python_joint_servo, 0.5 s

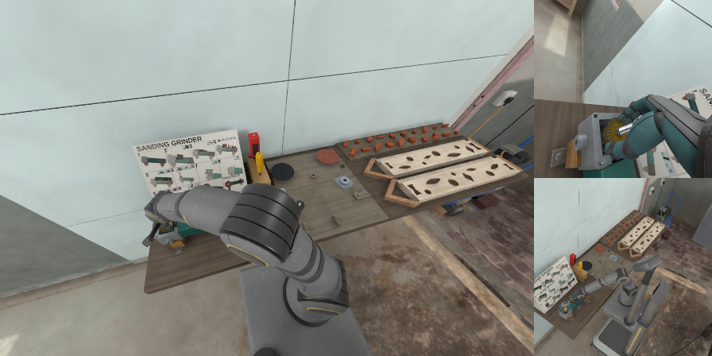R joints -67 22 -16 105 1 17 8, 368 401 112, 1 -1 -100, 71 70 0, 38, tips 13 13 105, 18 64 105, 4 64 106. Torso joints 585. Base. Camera 14 139 674, 63 -17 -76, -27 -96 0
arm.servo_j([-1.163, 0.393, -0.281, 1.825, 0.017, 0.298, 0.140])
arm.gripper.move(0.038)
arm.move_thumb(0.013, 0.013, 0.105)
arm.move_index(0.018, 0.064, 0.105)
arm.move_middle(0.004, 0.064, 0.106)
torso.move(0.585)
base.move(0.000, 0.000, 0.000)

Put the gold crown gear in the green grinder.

arm.servo_j([-1.160, 0.397, -0.279, 1.828, 0.018, 0.291, 0.139])
arm.gripper.move(0.024)
arm.move_thumb(0.013, 0.028, 0.102)
arm.move_index(0.017, 0.054, 0.104)
arm.move_middle(0.003, 0.058, 0.104)
